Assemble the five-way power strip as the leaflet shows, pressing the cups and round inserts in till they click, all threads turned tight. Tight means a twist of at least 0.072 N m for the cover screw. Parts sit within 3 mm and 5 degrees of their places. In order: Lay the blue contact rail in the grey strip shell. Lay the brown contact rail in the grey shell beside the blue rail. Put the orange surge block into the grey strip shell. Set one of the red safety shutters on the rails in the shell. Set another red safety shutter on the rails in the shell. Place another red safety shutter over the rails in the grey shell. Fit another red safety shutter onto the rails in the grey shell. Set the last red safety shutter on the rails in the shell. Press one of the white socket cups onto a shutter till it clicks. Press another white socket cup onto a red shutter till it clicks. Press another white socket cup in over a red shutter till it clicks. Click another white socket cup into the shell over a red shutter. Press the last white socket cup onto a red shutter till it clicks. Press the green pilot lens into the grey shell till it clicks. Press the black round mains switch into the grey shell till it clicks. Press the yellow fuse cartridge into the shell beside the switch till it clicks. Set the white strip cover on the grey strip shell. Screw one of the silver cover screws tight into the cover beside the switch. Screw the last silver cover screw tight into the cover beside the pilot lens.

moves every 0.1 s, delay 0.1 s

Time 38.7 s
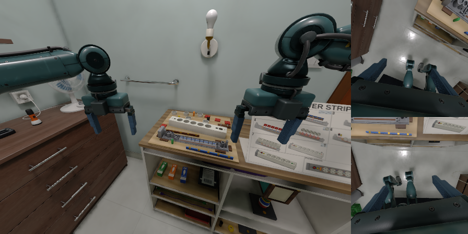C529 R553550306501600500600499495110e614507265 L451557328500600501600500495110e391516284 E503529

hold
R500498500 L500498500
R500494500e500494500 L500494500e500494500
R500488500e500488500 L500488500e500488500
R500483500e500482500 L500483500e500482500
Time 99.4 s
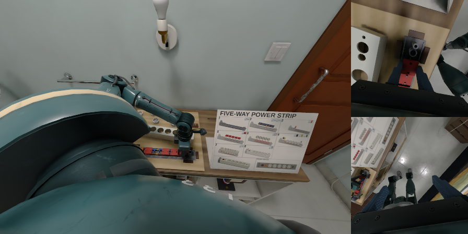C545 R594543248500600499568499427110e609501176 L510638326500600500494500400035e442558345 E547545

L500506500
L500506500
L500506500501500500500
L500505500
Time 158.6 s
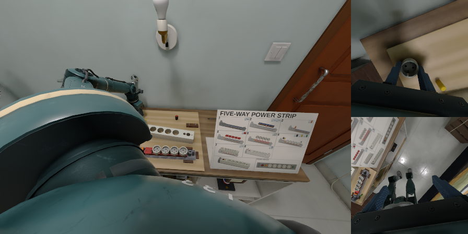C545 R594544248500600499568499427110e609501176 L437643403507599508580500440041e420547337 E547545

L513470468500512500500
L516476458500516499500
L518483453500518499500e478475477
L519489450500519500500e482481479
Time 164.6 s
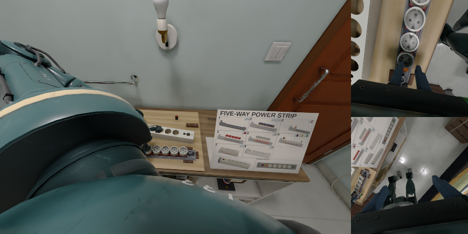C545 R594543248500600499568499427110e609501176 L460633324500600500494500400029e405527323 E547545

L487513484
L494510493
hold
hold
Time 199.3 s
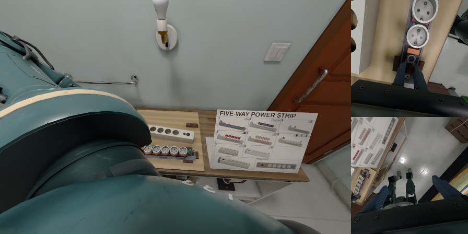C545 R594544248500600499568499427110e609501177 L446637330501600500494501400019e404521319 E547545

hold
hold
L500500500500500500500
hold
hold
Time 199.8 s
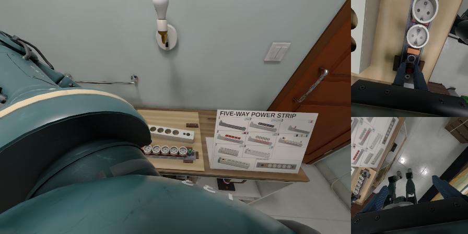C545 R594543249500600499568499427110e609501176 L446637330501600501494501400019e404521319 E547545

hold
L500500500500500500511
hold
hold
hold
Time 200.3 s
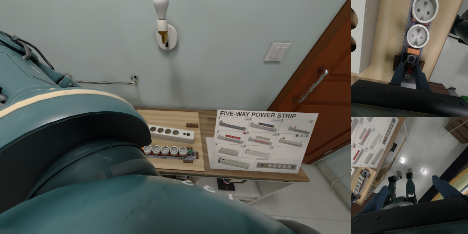C545 R594544248500600499568499427110e609501176 L446637330501600501494501400030e404521319 E547545

L500500500
L499492501
L498481502
L499474512
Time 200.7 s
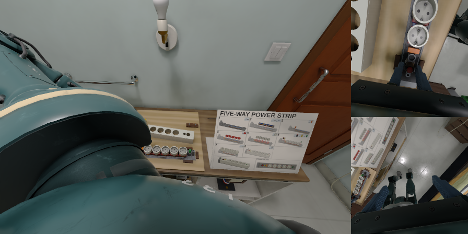C545 R594544248500600499568499427110e609501176 L446635330501600501494501400030e404520318 E547545

L500474526
L502483541
L503493551e501514509
L505501554
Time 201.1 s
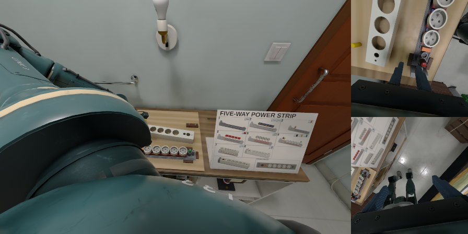C545 R594544248500600499568499427110e609501177 L446626343501600501494501400030e403514315 E547545

L505505555
L504508554
L504510554
L503513550
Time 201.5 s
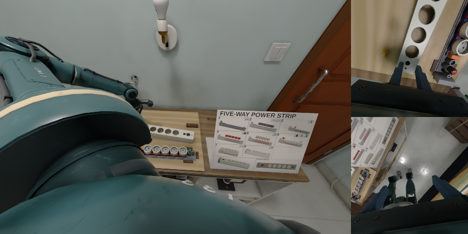C545 R594544248500600499568499427110e609501176 L448629370501600500494500400030e408528325 E547545

L502516546
L502517534
L501516520
L500511509
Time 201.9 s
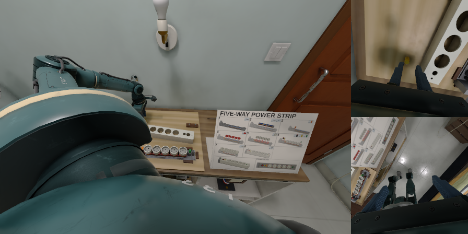C545 R594544248500600499568499427110e609501176 L450636384501600500493500400030e414539332 E547545

hold
hold
L499500500
hold
L500506500500499501500
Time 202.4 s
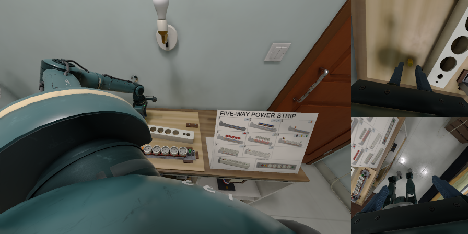C545 R594544248500600499568499427110e609501176 L449637385501600500493501400030e414540333 E547545

L502512498
L502514498
L500513499
L500509500
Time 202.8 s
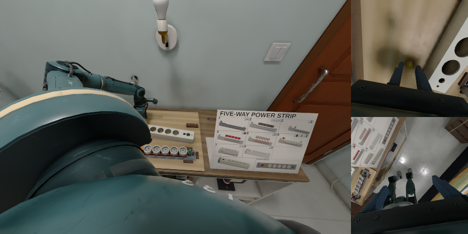C545 R594544248500600499568499427110e609501176 L450641385500600500494500400030e416542334 E547545

L500504500
hold
hold
L500500500500500500470
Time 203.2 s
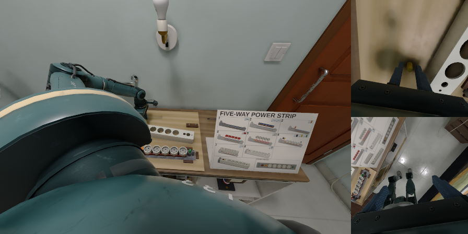C545 R594544248500600499568499427110e609501176 L450643385500600500494500400030e416543334 E547545

hold
hold
hold
hold
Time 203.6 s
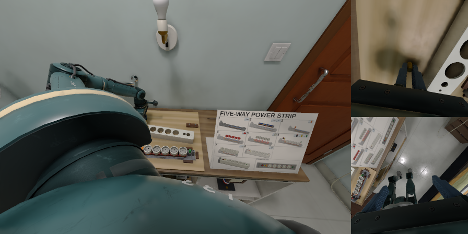C545 R594544248500600499568499427110e609501176 L450643385500600500494500400012e416543334 E547545

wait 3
L500487500
L501474498
L500465486
L501464471
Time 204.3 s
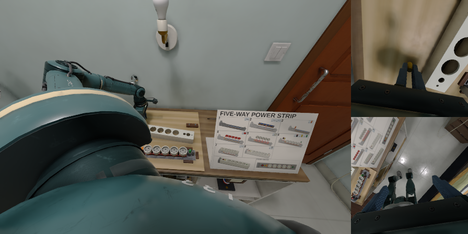C545 R594544248500600499568499427110e609501176 L450638384500600501494501400012e415540333 E547545

L501470457
L502481447
L501489442e485473476
L502493441
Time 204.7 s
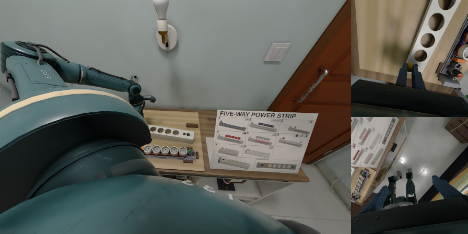C545 R594544248500600499568499427110e609501176 L450625367500600501494501400012e407526324 E547545

L502497440
L501502441
L502510446
L502517455
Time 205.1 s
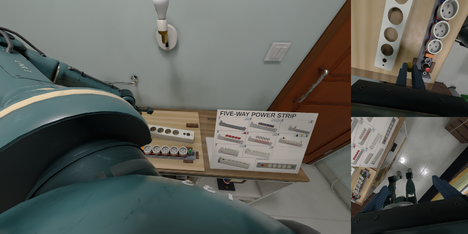C545 R594544249500600499568499427110e609501177 L451624339500600501494501400012e403516316 E547545

L501522474
L500523491
L499515499
L500506501
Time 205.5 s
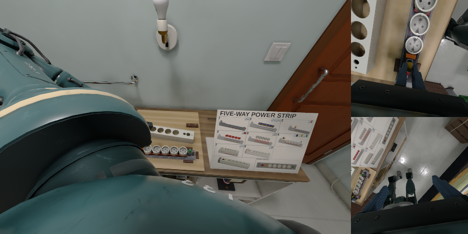C545 R594544248500600499568499427110e609501176 L451632330500600501494501400012e405519319 E547545

L500501501
hold
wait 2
L500501500500501500500
L499502500
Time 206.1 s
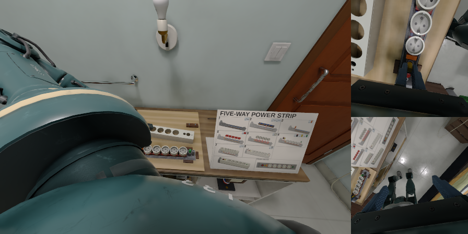C545 R594544248500600499568499427110e609501176 L451634330500600500494500400012e405520320 E547545

L499504500
L500505500
L500506499
L500500500
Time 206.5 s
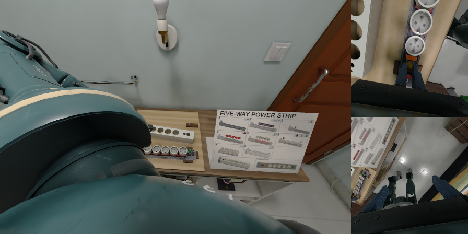C545 R594544249500600499568499427110e609501177 L451635330500600501493501400012e405521321 E547545

hold
hold
hold
hold
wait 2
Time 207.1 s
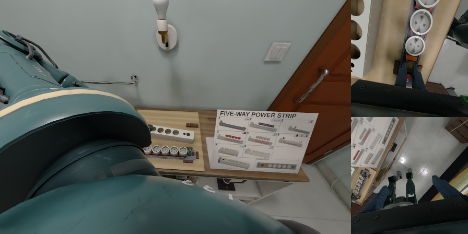C545 R594544248500600499568499427110e609501176 L451635330500600500494500400012e405521321 E547545

L500499500
L500498499500500499500
L500500499
L500504500
L500506500
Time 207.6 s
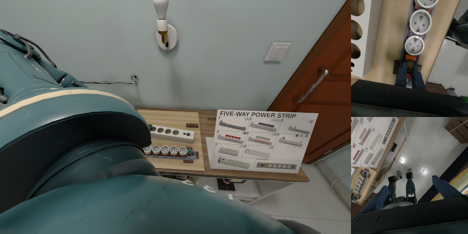C545 R594544249500600499568499427110e609501177 L451635330501600501494501400012e405520320 E547545

L500505500
L499503500
hold
hold
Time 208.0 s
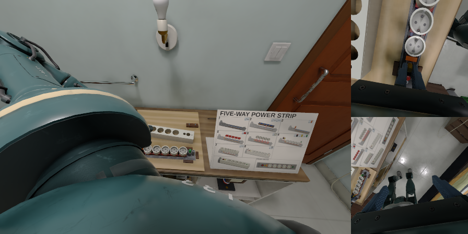C545 R594544248500600499568499427110e609501176 L451637330501600500494501400012e405522321 E547545

L500501500
L500502500
L500506500
L500511500
L500512500
hold
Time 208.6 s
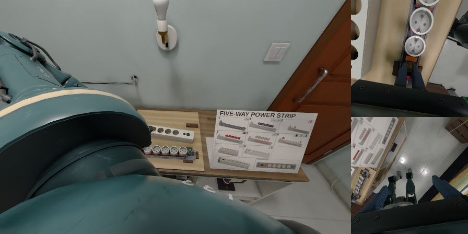C544 R594544249500600500568500427110e609501177 L451637330501600501493501400012e405522322 E547545

hold
L499512500
L499511500
L499506500
L499502500
L499501500
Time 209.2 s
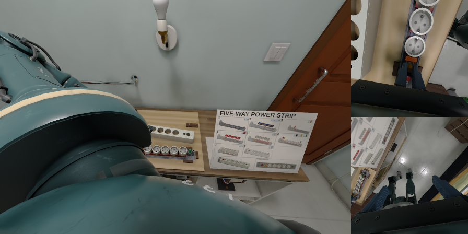C544 R594544249500600500568500427110e609501177 L451637330501600501494501400012e405522322 E547545

hold
hold
L500501500
L500501500500500500511
hold
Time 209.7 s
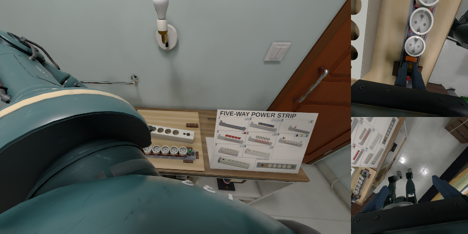C545 R594543248500600499568499427110e609501177 L451637330501600501494501400012e406522321 E547545

hold
L500500500
L500498500
L500491500
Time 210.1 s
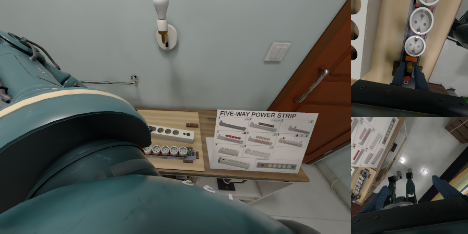C545 R594543248500600499568499427110e609501176 L451637330501600501493501400023e406522321 E547545

L500484500
L501486500
L502493500
hold
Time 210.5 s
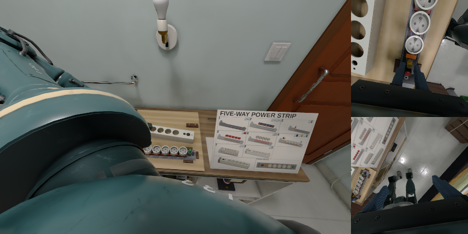C545 R594543249500600499568499427110e609501177 L451632330501600501493501400023e405518319 E547545

hold
L500500500500500501477
hold
hold
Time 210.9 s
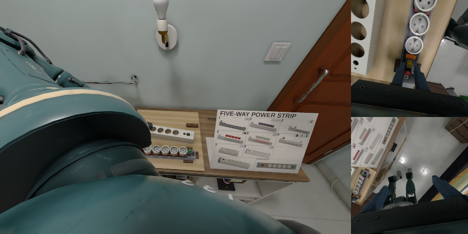C545 R594543248500600499568499427110e609501176 L451632330500600501494501400023e405518319 E547545

hold
hold
hold
L500501500
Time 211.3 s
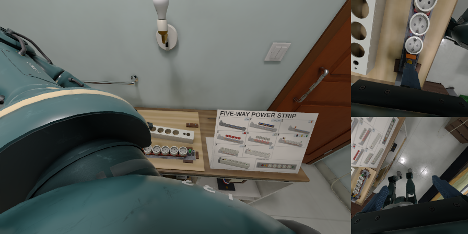C545 R594544248500600499568499427110e609501176 L451632330500600501493501400000e405518319 E547545

L500503500
L500506500
L500510500
L500512500
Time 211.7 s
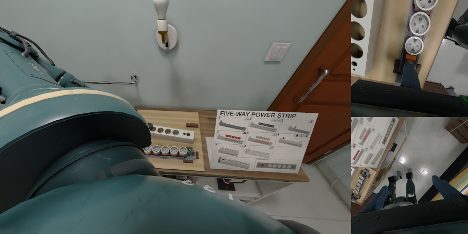C545 R594544249500600499568499427110e609501177 L451633330500600501494501400000e405519320 E547545

L499513500
hold
hold
hold
L499500500
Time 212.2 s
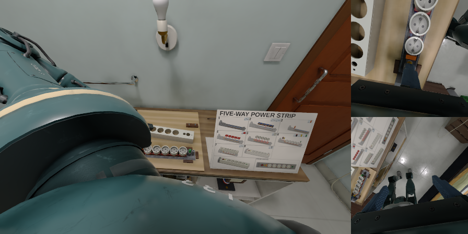C544 R594544249500600500568500427110e609501177 L451633330500600501493501400000e405520321 E547545

L500489501499497499540
L506482505500485499540
L511481509500471500540e495500493
L514487513500461500540e496508498
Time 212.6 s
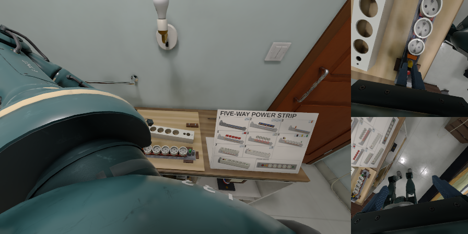C545 R594543249500600499568499427110e609501177 L453628331501600501509501400015e405517318 E547545

L515494515500458500540e499513504
L516498515500456500540
L516499514500456500536
L515500514500456500500
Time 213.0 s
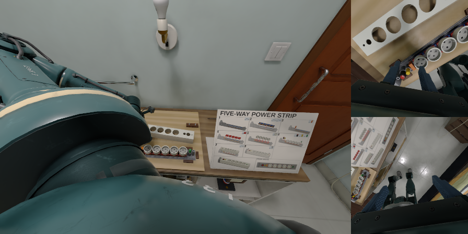C545 R594543248500600499568499427110e609501176 L460625337500600501566500425051e404522319 E547545

L516501514500456499500
L516502515500456500500
L516502514500457500500
L516503514500457500500
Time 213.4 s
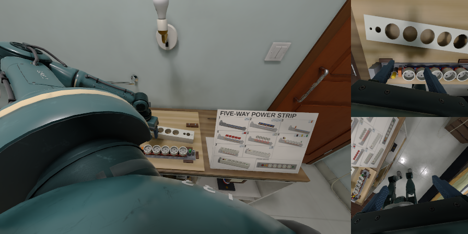C545 R594543248500600499568499427110e609501176 L466626343500600500598500480074e406528324 E547545

L515504514500456500500
L515504514500456500500
L516504514500457500500
L516505514500457500500
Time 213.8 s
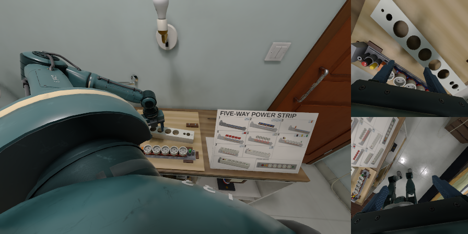C545 R594543248500600499568499427110e609501176 L473627349500600500590500543074e410534329 E547545

L515506514501457500500
L514506514501458500500
L514507513501461500500
L512509511500467500500
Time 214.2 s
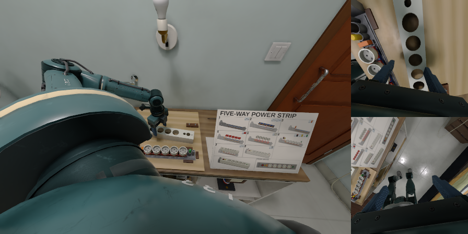C545 R594543248500600499568499427110e609501176 L480629355500600500548500588074e415540333 E547545

L509510508500475500500
L505507504500485499500
hold
hold
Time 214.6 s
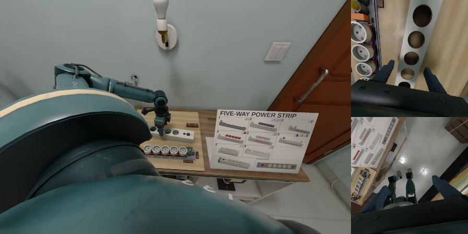C545 R594543248500600499568499427110e609501176 L483633358501600500519500598074e419544336 E547545

hold
L500508500
L500515500
L500517500
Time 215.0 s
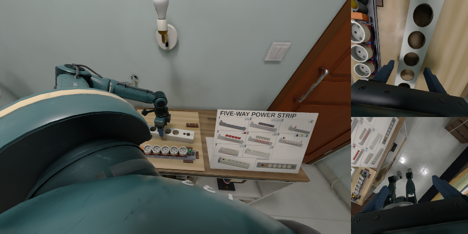C545 R594543248500600499568499427110e609501177 L483635358501600500519500598074e419545336 E547545

L500514500
L500509500
L500504500
hold
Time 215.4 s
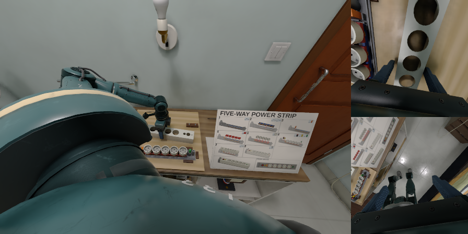C545 R594543248500600499568499427110e609501176 L483640358501600500519500598074e421547337 E547545

hold
L500500500500500501460
L500500500500500501460
L500500500500500500460
L500500500500500500460
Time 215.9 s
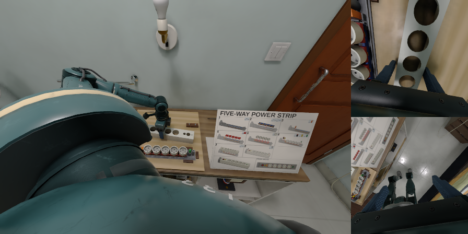C545 R594543248500600499568499427110e609501176 L483640358500600500519500598063e421548337 E547545

L500500500500500500490
L500500500500500500490
L500500500500500500490
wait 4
L500488500
L500474500500501500500
